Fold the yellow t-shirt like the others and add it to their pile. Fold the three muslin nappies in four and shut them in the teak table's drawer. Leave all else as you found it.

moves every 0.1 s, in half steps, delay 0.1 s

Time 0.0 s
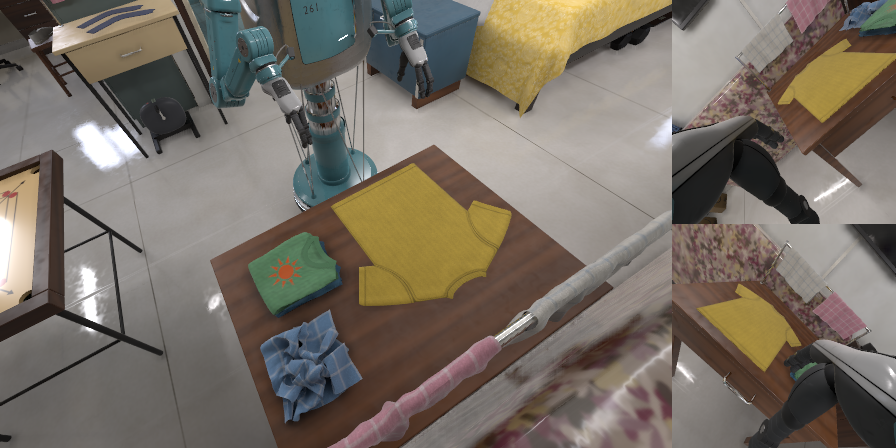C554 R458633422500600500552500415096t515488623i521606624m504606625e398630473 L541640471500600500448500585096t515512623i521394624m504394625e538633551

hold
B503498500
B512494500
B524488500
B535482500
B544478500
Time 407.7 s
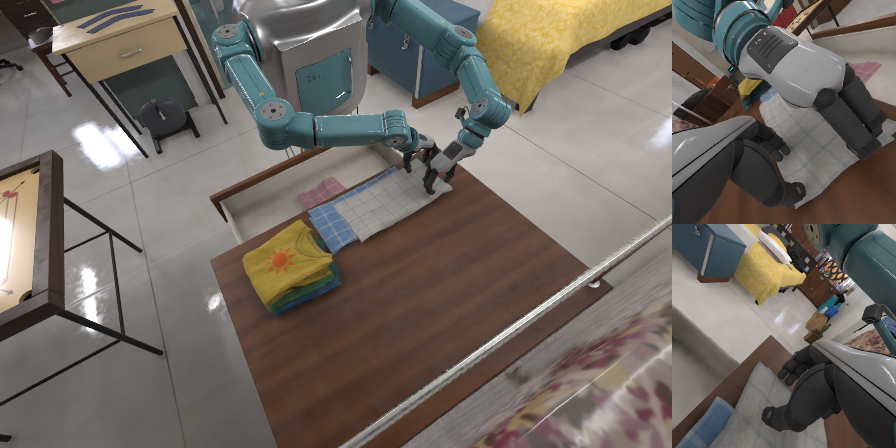C554 R541673419501600501585499552044t515517624i521576625m504576625e451614403 L553673399499600499585501552044t515483624i521424626m504424625e570620479

R500516500 L500516500
R500510500 L500510500
hold
R500502500 L500502500
Rt500501500
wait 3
Li500501500
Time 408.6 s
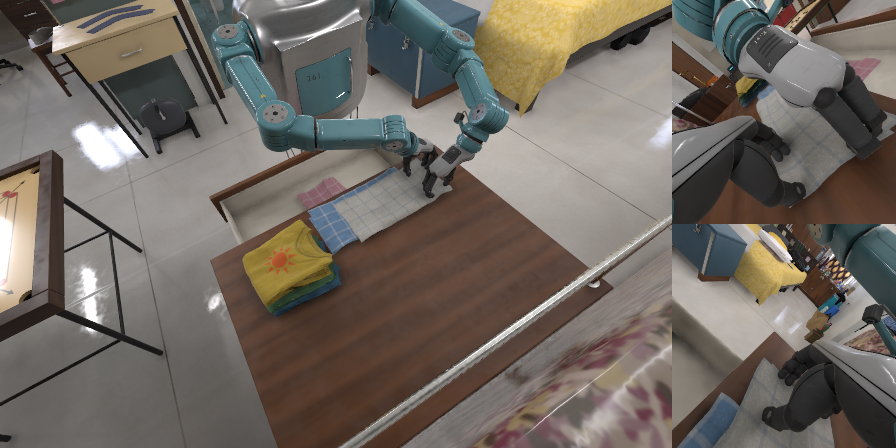C554 R541676419501600500585499552044t515517624i521576625m504576625e451616404 L553676399499600499585501552044t515483624i521424626m504424625e569621479

Rt500508500i500496500m500498500 Lt500492499i500506499m500502500
R498502499t501515498i500491499m500495499 L498502499t501485498i500510498m500505499
Rt501518496i499489498m500494498 Lt501482497i500511498m500506499
Rt501515497i499490499m500493499 L498500499t501487497i500509498m500506499
Rt500505499i500496500 Lt500495499i500504500
Rt500499501 L498498499t500501501m500503500
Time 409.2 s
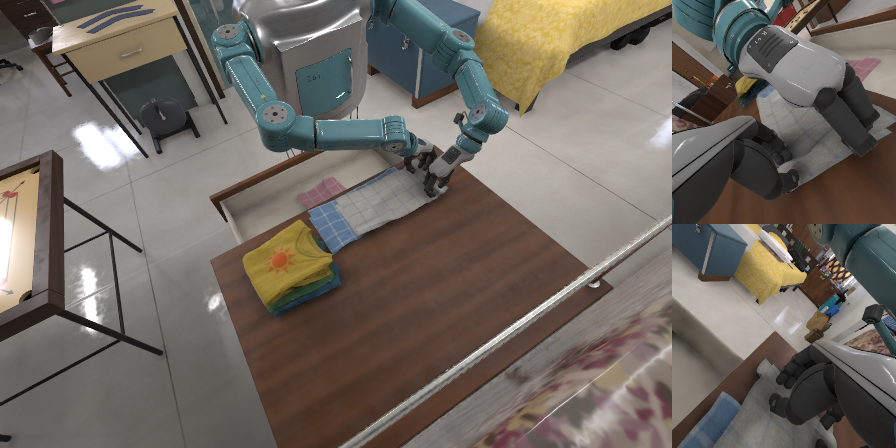C554 R540676419501600501585499552016t516536621i520564624m504569624e451616404 L552676399499600499585501552016t516464621i521437623m504430624e569621479

R498500499t499494502i500503501m500501501 Lt499505502i500497502m500500501
Rt499490502i500506501m500503501 L498500499t499510502i500494501m500498501
R498500499t499489502i500507501m500504501 Lt499511502i500492501m500497501
hold
Rt500494501i501504501
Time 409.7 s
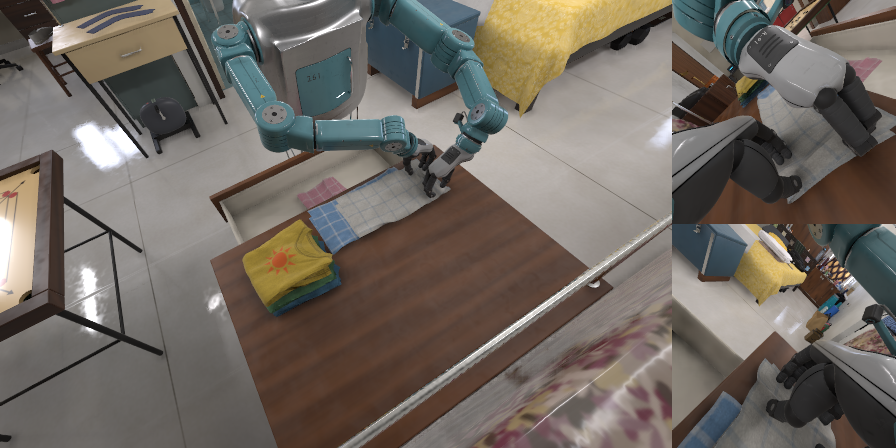C554 R540676419501600501585499552029t515526624i521570625m504570625e450616403 L552676399499600499585501552030t515475624i521430625m504430625e569621478

Rt500497501i501501501m500499501 Lt500501500i500501500m500501500
Rm500499500
R498502499t500501500i500497500m500497500 L498502499t500499500i500503500m500502500
Rt501507499i499495499m500498499 Lt501495500
Rt501513497i499491498m500496499 L498500499t501488498i500506499m500503499
R498502499t501517496i499489497m500495498 Lt502482495i500510497m500506498
